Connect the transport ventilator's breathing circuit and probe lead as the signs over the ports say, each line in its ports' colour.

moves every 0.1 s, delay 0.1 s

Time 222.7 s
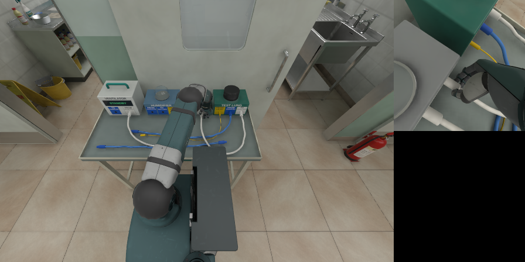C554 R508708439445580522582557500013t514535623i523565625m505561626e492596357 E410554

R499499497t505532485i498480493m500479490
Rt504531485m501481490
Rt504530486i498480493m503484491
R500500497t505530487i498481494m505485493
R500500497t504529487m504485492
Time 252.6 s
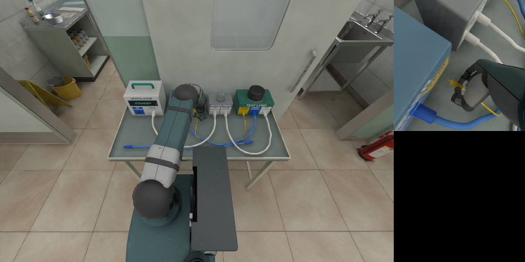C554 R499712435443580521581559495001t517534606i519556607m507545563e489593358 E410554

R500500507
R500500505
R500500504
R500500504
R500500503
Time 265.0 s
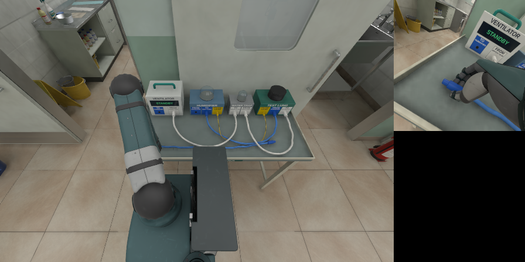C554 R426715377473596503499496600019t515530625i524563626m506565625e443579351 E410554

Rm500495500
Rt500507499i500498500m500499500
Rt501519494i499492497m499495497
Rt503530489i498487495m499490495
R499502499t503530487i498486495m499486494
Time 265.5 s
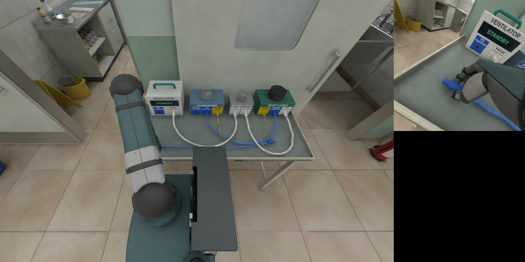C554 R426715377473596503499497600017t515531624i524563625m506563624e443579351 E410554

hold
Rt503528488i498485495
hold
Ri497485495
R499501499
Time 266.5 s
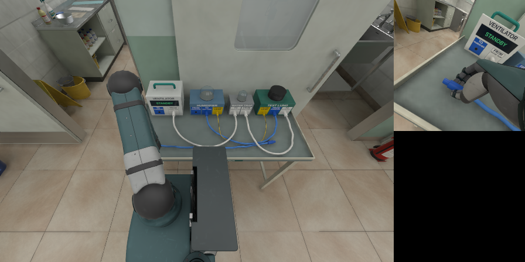C554 R426710377473596502500498600015t515533624i524563625m506563625e443574349 E410554

R501473512494511506500t502519493
R502479516493514507500i498490497
R503485517492515508500
R503491518492515508500
R503494518493515508500
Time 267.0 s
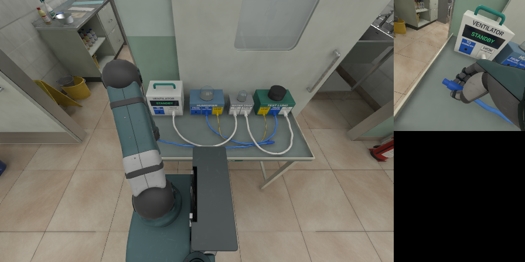C554 R427699383463593499519509598016t515532624i524563625m506563625e448562342 E410554

R503497517493516508500
R504498517493516508500
R504500517492516507500
R503500517492516507500
R503501517493516507500
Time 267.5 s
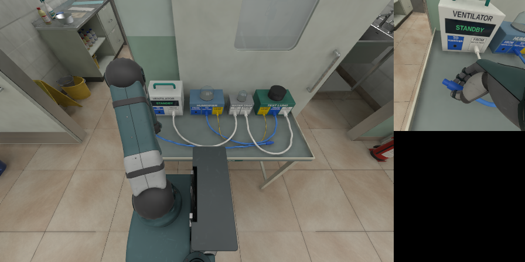C554 R427697392449586499545528585016t515532624i524563625m506563625e450561342 E410554

R503500517493516507500
R503500517493516507500
R503500517493517506500
R504501517493517506500
R503501517493517506500
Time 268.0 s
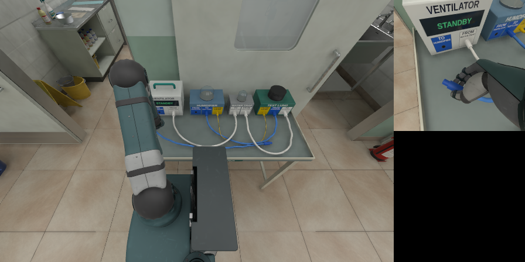C554 R428697401439579506563544564016t514532624i524563625m506563625e452563344 E410554

R503501517494517506500
R502500517494517506500
R502501518494517505500
R502502518493517505500
R503504519493517505500
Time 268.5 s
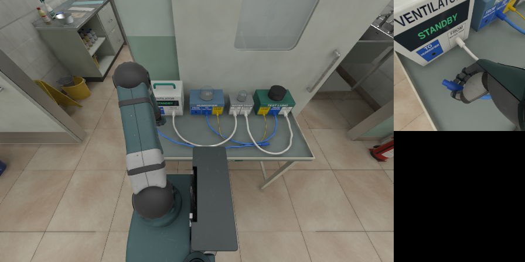C554 R429698411434574516573557538016t514532624i524563625m506563625e452566347 E410554

R502505521494517504500
R502508522494517504500
R502511522495516504500t505519493
R501514522496513503500
R501517521497509502500
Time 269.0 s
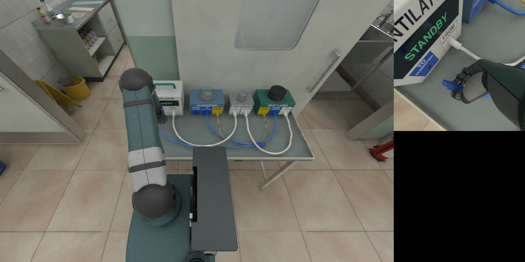C554 R429702422435571528575565509016t514532624i524563625m506563625e452574351 E410554

R501515516498505501500
R501511510
R500505505
Rt505522492i498488496m500488495
R500500500t505525490i498487495m500487494
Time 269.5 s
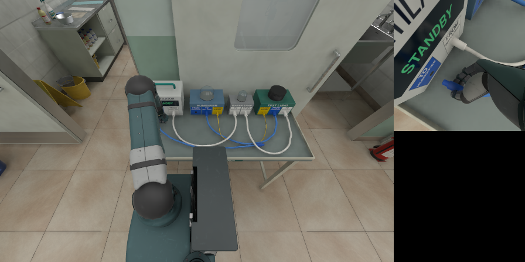C554 R430708428437571530575566503016t514532624i524563625m506563625e452583355 E410554

Rt505528489i498485494m499485493
hold
Rt506528489
hold
hold
R500500503500502500500
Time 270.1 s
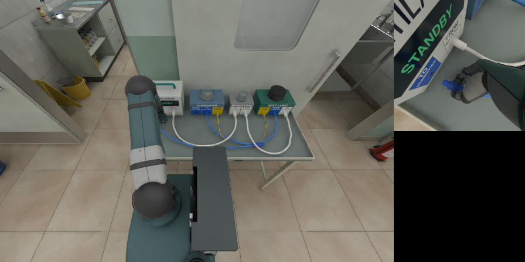C554 R430708428436571530575566503015t514532624i524562625m505562624e452583355 E410554

R500500505500503501500
R499501507499504501500
R499501508499505501500
R499501509499506501500
R500501509499506501500
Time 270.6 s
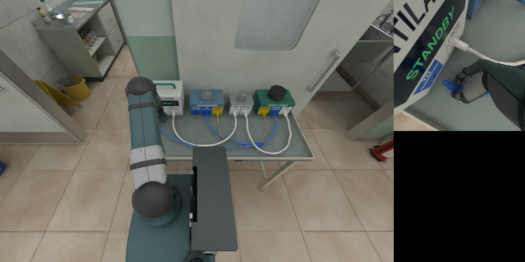C554 R429708431437571532574567499015t514532624i524562625m505562624e452584356 E410554

R500501510499505501500
R499501510500504501500
R499501508
R500500507
R500499506
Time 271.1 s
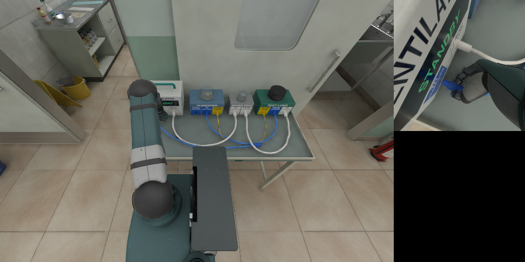C554 R429709436439570536573568492015t514532624i524562625m505562624e452588357 E410554

R500500505
R500500503
R500500503500501500500
R500500504
R500500505
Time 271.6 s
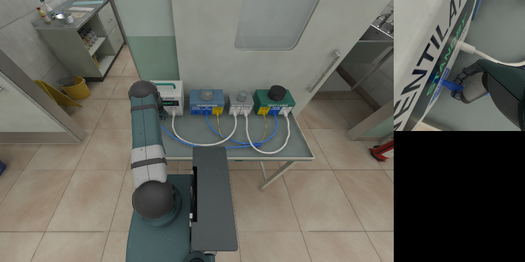C554 R429708438439570537573568492015t514532624i524562625m505563624e452590357 E410554

hold
hold
hold
R499498505t509539480i496480491m500480490
R498497508t510541478i496479490m500479489
R497497510t510542477i497477490m499478489
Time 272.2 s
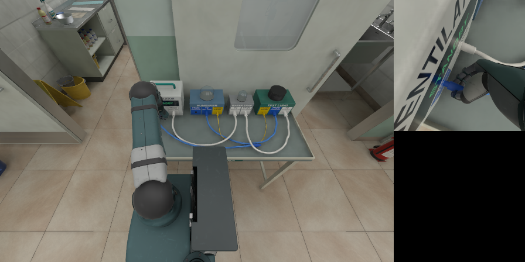C554 R429709439439570536573568492015t513532624i524562625m505563624e452591358 E410554

R497498510
R496497512
R495497513
R494497514t510542477i491481492m504479490
R493497515
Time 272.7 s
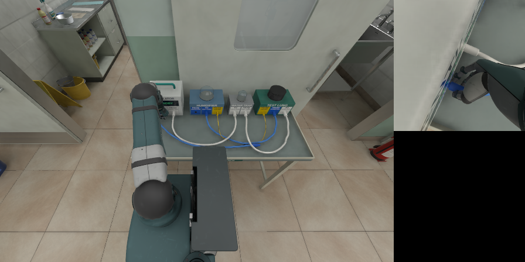C554 R429708442439571536573568491013t510533623i530560624m500563624e451593359 E410554

hold
Ri495478491
hold
hold
R497499504t512538480i494478492m505477489
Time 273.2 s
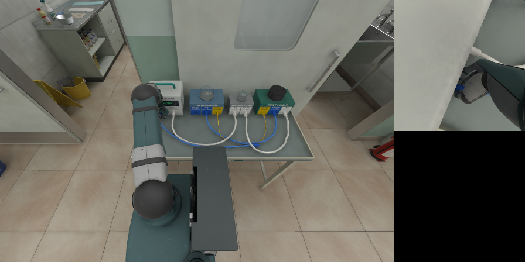C554 R429708444439571536573568490013t509536622i526563625m500565626e452594359 E410554

R500500499t511535483i494480493m505479490
R500500498t510532484i495481493m503480490
R500499498t509531486
Rt508529486i497482493m498481491
R499499499t507529487
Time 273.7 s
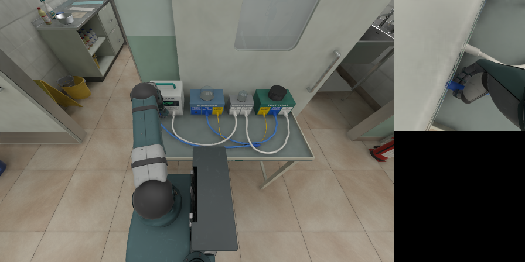C554 R429708442439570537573568492014t511535623i525564626m507565626e452592358 E410554

Rt507528488i496483494
Rm499482492
R500500500t507527488i497483494
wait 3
R500499499t506524490i496487495m499485493
Rt502510497i498494499m500493498
Rt500499500i500501500m500501500
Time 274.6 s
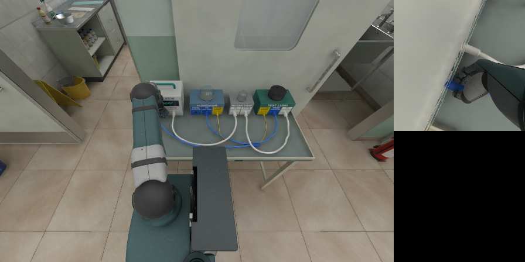C554 R429708442439570537573568492015t511535623i526564626m506565626e452592358 E410554

R501499498t500497500i501503500m500503500
R503496497t500496500i501504500m500504500
R506492495500501500500t502489501i499508500m500507499
R510486490t503490501i498505500m500507499
R513480484500501500500t503493501i498502500m500502499
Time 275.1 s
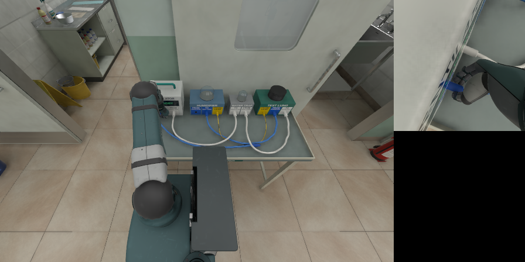C554 R430706441439570537573568492025t511530623i526570626m506571626e453590358 E410554

R512476473500499499500t502497500m500498499
R512476463501496499500t502503500i499495499m500494499
R517484456505488497500m500495500
R524493455508480494500m500499500
R529500457510476491500t501512498i499494499m500496499
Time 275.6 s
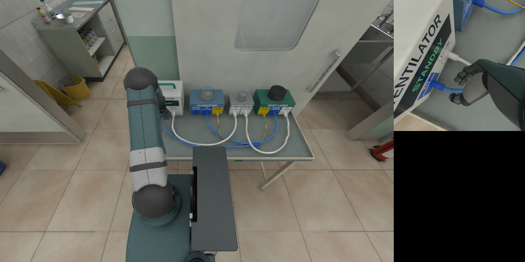C554 R437696426438570536575567499029t515525624i524569625m506569625e456571351 E410554

R530504460510476490500t501503499i500499500m500498499
R530505462510476488500t501511497i500495499m500493498
R530505462510476487500t500494501i501502501m500500501
R530505462510477486500
R530505462510478485500
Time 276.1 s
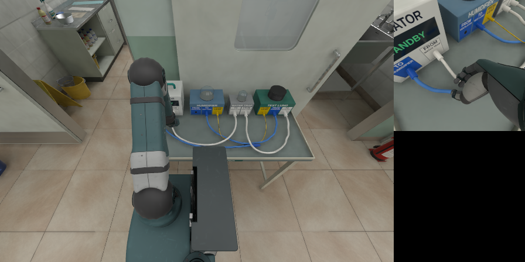C554 R453697405439576522576548543015t516534622i524564625m506564624e465563346 E410554

R530505462510479483500
R529505462509480482500i500501500m500501500
R528505462508481481500
R526505465507482481500
R522504470506486483500
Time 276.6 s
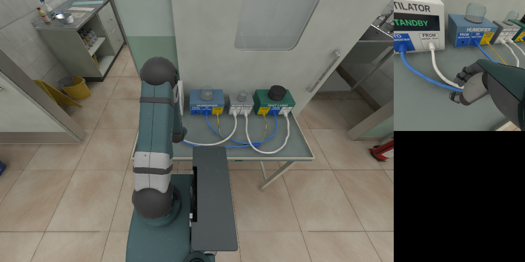C554 R467700387455588517566520573026t515526624i524567626m506567625e474562345 E410554

R518503475504489486500
R513502482503492490500
R508502488502495493500
R505502494
R502501498500499499500
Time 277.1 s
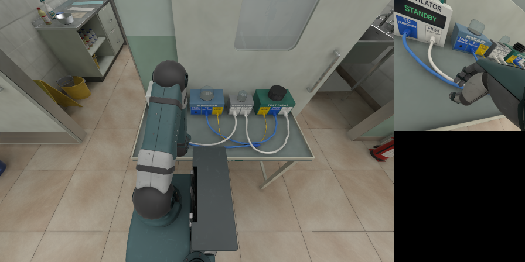C554 R477702373476595517550497586026t515526624i524567625m506567625e480566347 E410554

hold
hold
hold
B496500500
B488500500
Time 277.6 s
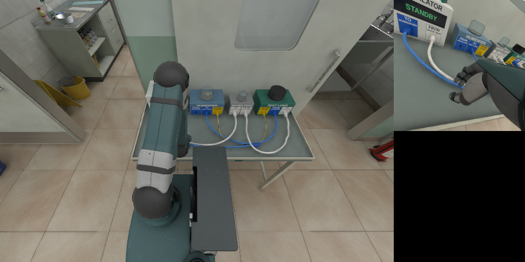C554 R478702372477596517550497587026t515526624i524567625m506567625e481566347 E410554

B478500500
B469500500
B461500499
B454500499
B447500499
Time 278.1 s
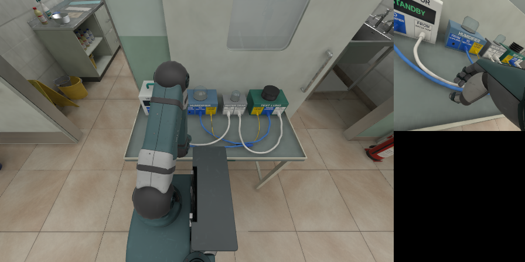C554 R478702372477596517550497587026t515526624i524567625m506567625e479566347 E410554

B441500500
B436500500
B431500499
B429500499
B426500499
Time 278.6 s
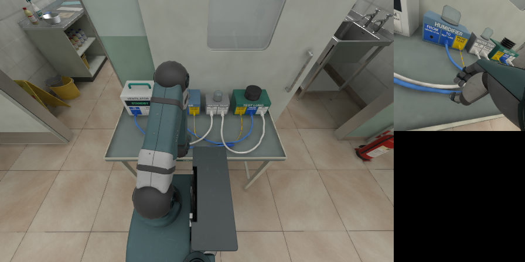C554 R478702372477596517550497587026t515526624i524567625m506567625e477566347 E410554

B426500499
B426500499
B428500499
B430500499
B434500499
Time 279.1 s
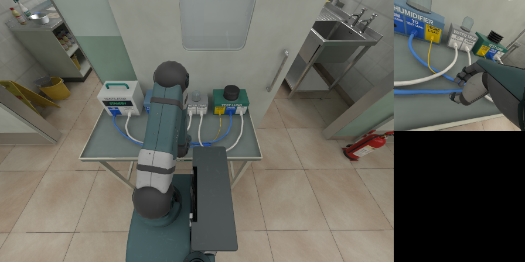C554 R478702372476596517550497587026t515526624i524567625m506567625e477566347 E410554

B439500499
B445500500
B451500500
B459500500
B467500499
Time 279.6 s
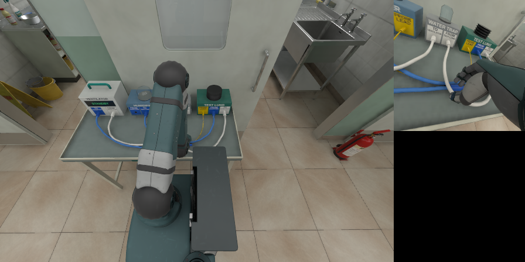C554 R477702372476596517550497587026t515526624i524567625m506567625e478566347 E410554

B476500499
B485500500
B494500500
hold
hold
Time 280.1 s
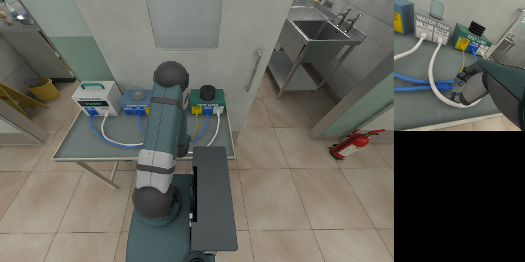C554 R477702372476596517550497587026t515526624i524567625m506567625e480566347 E410554

hold
hold
hold
hold
hold
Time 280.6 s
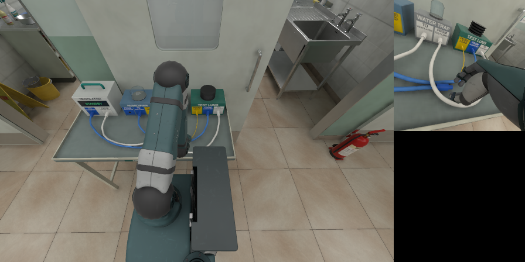C554 R478702372477596517550497587026t515526624i524567625m506567625e481566347 E410554

R500500500
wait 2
R500505496499499499500
R500511492498497498500
R500518490497496497500
R500521490498496497500
R500522493499498498500
